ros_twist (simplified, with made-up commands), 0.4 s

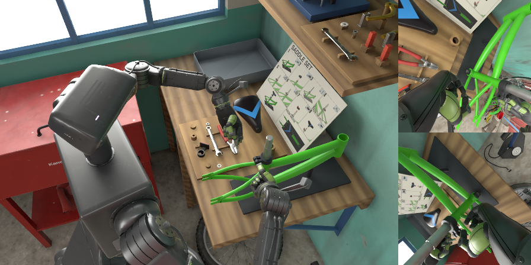R 467 -70 987, 23 97 -9, 24 -14 -96, 4, tips 17 33 107, 18 61 108, 6 44 74, -10 40 66, -21 39 60. L 469 73 968, -42 -87 -25, -51 0 86, 2, tips 17 -34 106, 18 -57 108, 6 -45 63, -10 -42 56, -22 -42 51. Base. Camera 31 -550 1898, 28 59 -75, 88 -47 -5

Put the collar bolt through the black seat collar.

right_twist: {linear: {x: 0.000, y: 0.000, z: 0.000}, angular: {x: 0.00, y: 0.00, z: 0.00}}
right_gripper: {position: 0.004}
right_thumb: {thumb_x: 0.000, thumb_y: 0.000, thumb_z: 0.000}
right_index: {index_x: 0.000, index_y: 0.000, index_z: 0.000}
right_middle: {middle_x: 0.000, middle_y: 0.000, middle_z: 0.000}
right_ring: {ring_x: 0.000, ring_y: 0.000, ring_z: 0.000}
right_little: {little_x: 0.000, little_y: 0.000, little_z: 0.000}
left_twist: {linear: {x: 0.023, y: -0.093, z: 0.043}, angular: {x: -0.22, y: 0.52, z: 0.46}}
left_gripper: {position: 0.000}
left_thumb: {thumb_x: 0.000, thumb_y: 0.000, thumb_z: 0.000}
left_index: {index_x: 0.000, index_y: 0.000, index_z: 0.000}
left_middle: {middle_x: 0.000, middle_y: 0.000, middle_z: 0.000}
left_ring: {ring_x: 0.000, ring_y: 0.000, ring_z: 0.000}
left_little: {little_x: 0.000, little_y: 0.000, little_z: 0.000}
cmd_vel: {linear: {x: 0.000, y: 0.000}, angular: {z: 0.000}}
